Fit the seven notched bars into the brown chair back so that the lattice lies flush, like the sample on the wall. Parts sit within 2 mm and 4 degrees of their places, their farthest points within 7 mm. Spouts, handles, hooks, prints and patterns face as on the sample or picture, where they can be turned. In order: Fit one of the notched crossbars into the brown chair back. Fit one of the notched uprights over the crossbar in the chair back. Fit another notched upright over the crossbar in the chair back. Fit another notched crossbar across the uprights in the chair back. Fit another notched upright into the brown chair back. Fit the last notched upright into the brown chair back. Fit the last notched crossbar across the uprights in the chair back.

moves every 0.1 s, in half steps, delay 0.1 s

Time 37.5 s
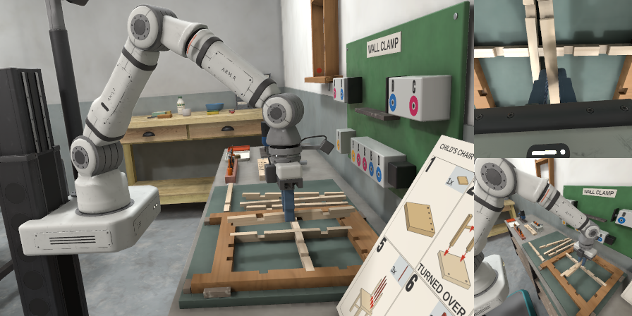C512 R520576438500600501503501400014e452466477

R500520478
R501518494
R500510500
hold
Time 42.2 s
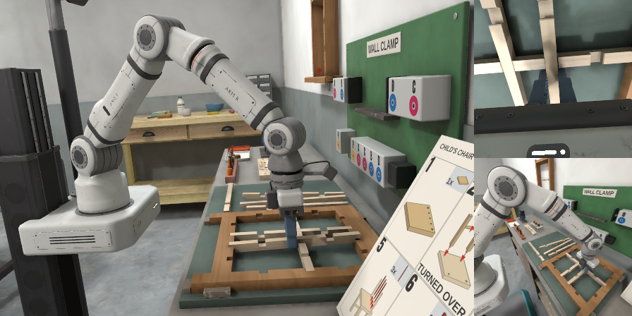C512 R520588433501600501498501400014e457473471

R498528500
hold
hold
R498516500
R498506500501500504500
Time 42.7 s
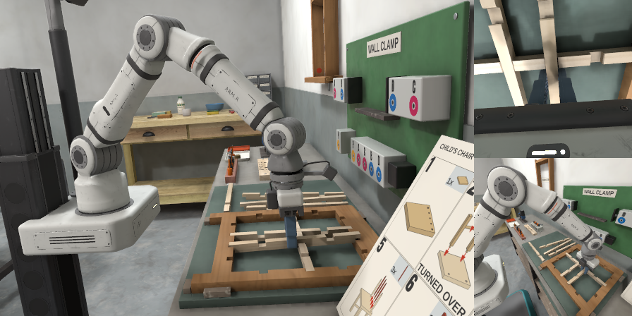C512 R520588433501600500498501400014e457473471

R498498500
R498492500
hold
hold
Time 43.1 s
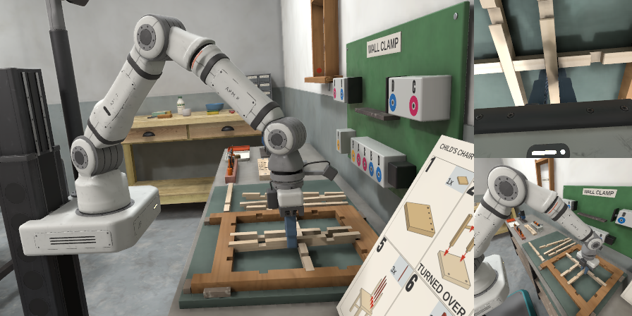C512 R520587433501600501498501400014e457473472

hold
R500502500498500502500
R500510500499500504500
R500518500
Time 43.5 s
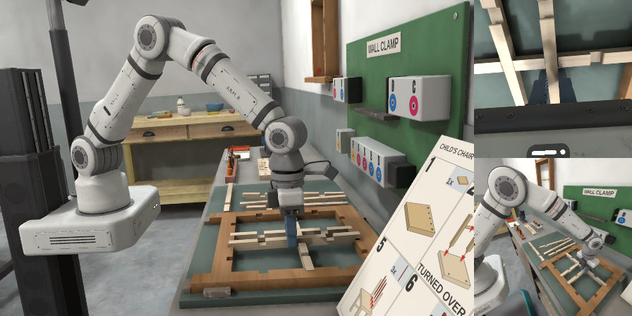C512 R520587433500600500498500400014e457473472

R500526500502500508500
R500530500
R500536500500500512500
R500540500
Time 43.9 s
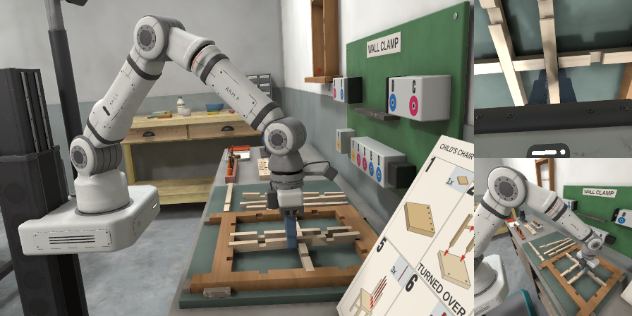C512 R520588433501600500498500400014e457473471

R500544500498500513500
R500546500500500510500
R500548500504500507500
R500550500
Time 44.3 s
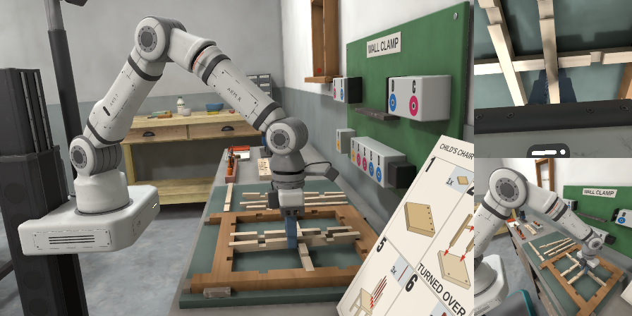C512 R520588433499600500498500400014e458474471

R500550500501500506500
R500542500501500504500
R500532500500500502500
hold
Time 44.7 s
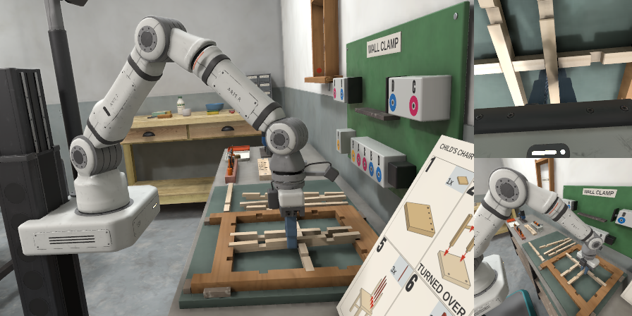C512 R520588433499600500498500400014e458474471

hold
R498524500498500502500
R496520501496500503500
R496520501503500504500
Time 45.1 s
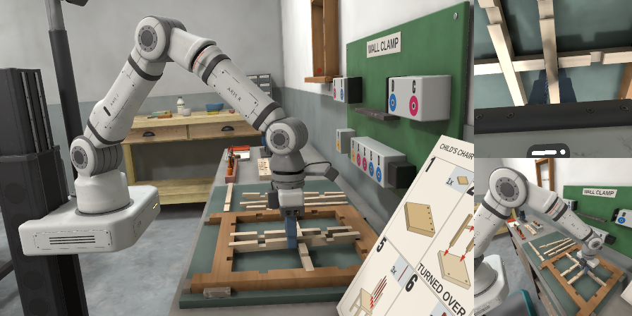C512 R520588433499600499498499400014e458474472

R496522501509500504500
R496524501503500505500
R496524501493500505500
R496528501499500506500
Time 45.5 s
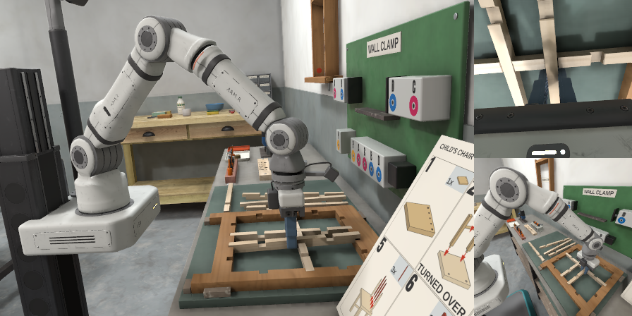C512 R520588433499600500498500400014e458474471

R496530501507500507500
R496532501504500507500
R498534500494500509500
R498536500500500508500
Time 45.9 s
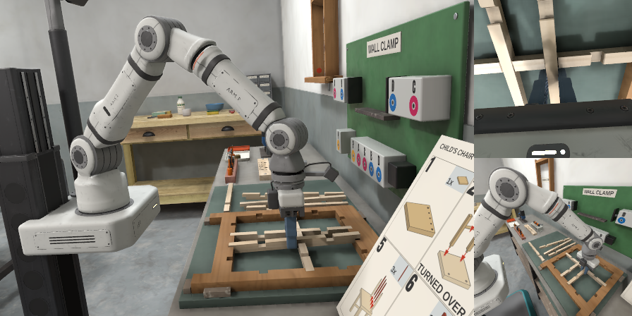C512 R520588433499600500498500400014e458474471

R498538500508500509500
R498538500505500507500
R500534500497500507500
R500526500498500502500
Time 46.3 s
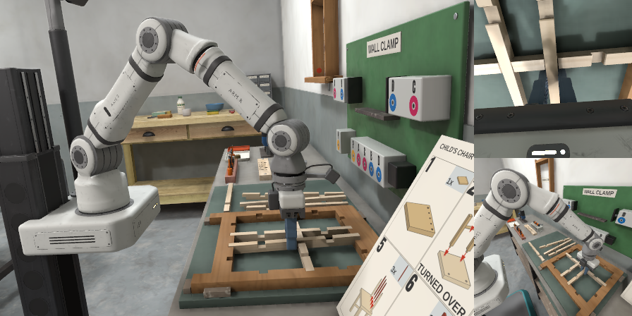C512 R520588433498600501498501400014e458475471

R500522500500500500500
hold
hold
R500512500
R500506500500500498510
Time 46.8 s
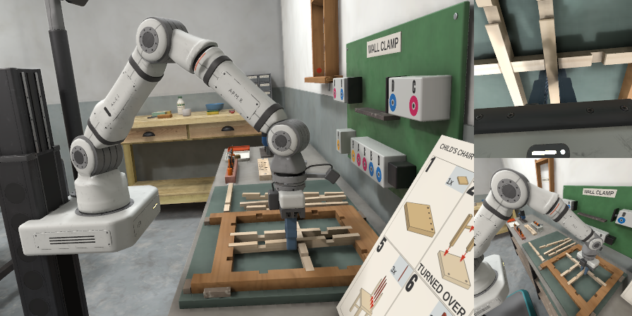C512 R520588433498600501498501400014e458475471

R500504500
hold
hold
R500498500
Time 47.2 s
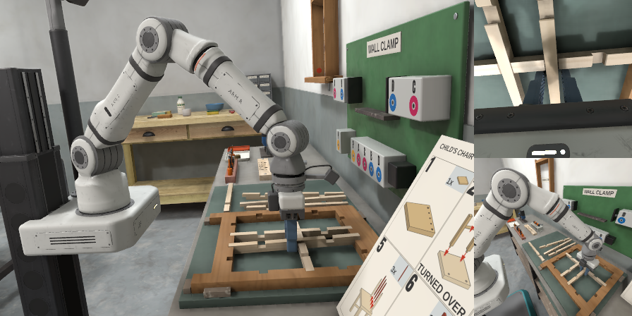C512 R520589433498600500498500400024e458474471

R500494500500500498500
R500488500501500496500
R500474500
R502462500500500498476
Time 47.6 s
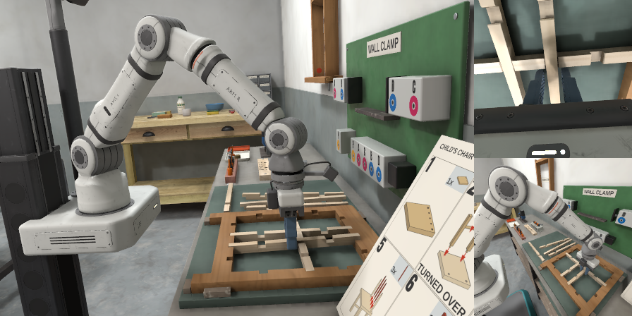C512 R520587433500600501498501400024e457473472

R512468500
R522482500
R529500500
R527508501
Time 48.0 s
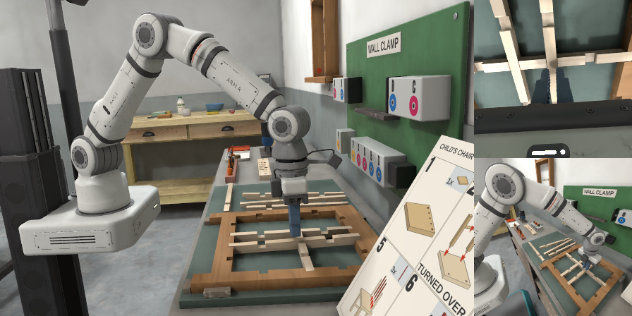C512 R523582433500600500498500400004e456472473

R516516501
R506524499
R500528500
R498530500
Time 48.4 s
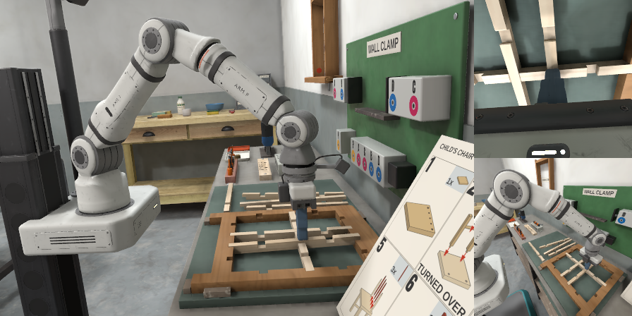C512 R526584433501600500498500400000e459475472

R498538500
R498544500
R498546500
hold
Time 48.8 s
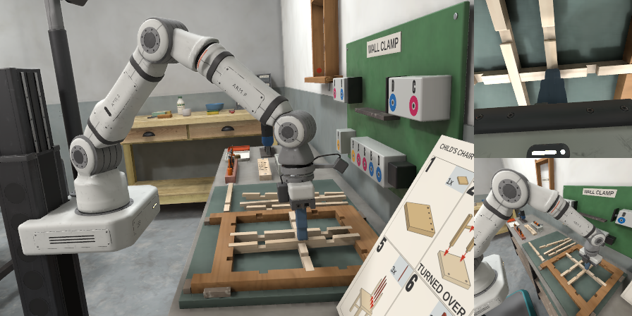C512 R526584433502600500498500400000e459475472

hold
R500546500497500505500
R500546500495500505500
R500546500505500503500
R500548500513500504500
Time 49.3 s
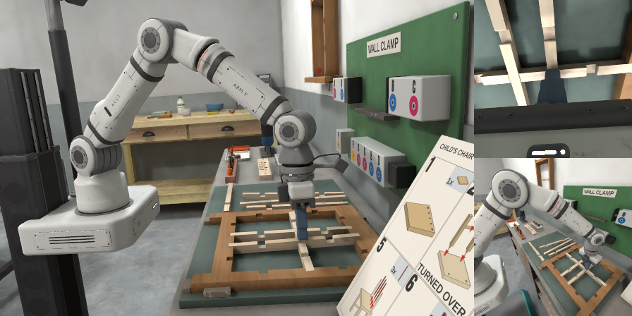C512 R526584433502600498498498400000e459475472

R500548500503500504500
R500548500491500504500
R500548500499500504500
R500550500511500504500
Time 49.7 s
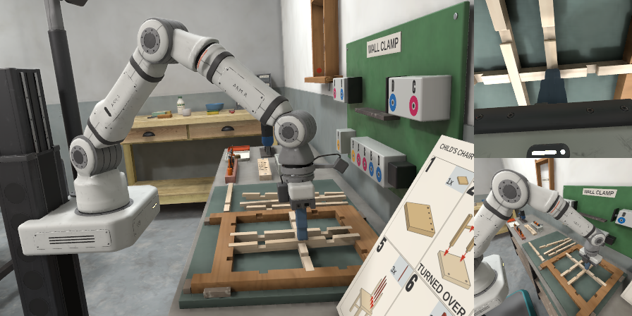C512 R526584433502600498498498400000e459475472

R500550500505500503500
R500550500493500504500
R500550500499500504500
R500550500511500504500
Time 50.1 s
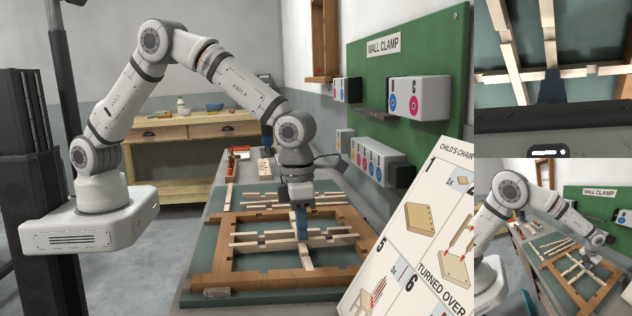C512 R526584433502600499498499400000e459475472

R500550500507500503500
R500550500499500504500
R500550500497500505500
hold
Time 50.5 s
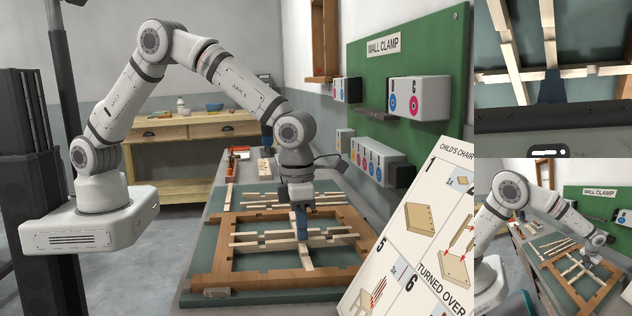C512 R526584433502600501498501400000e459475471

hold
R500524500
R502500500
R514490499
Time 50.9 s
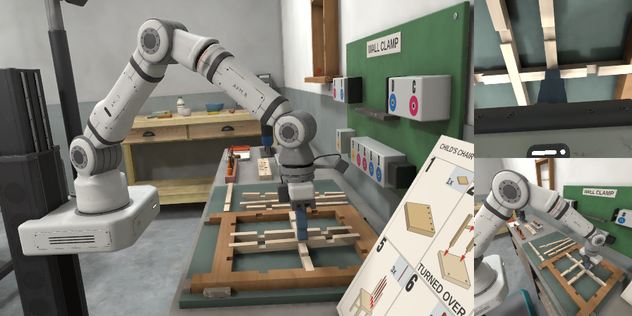C512 R526584433501600501498501400000e459475472

R528484498
R533494500
R531506500
R518516500
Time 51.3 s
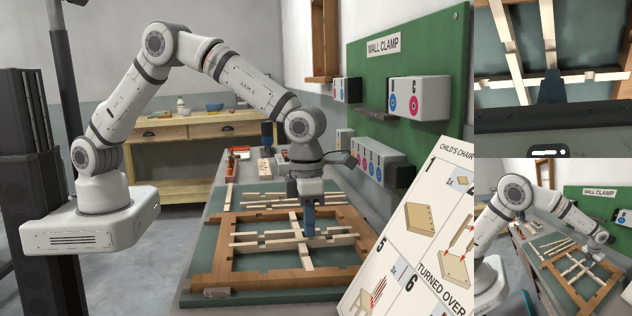C512 R531582433500600501498501400000e461477472

R506520501
R502522500
R502530500
R502536500
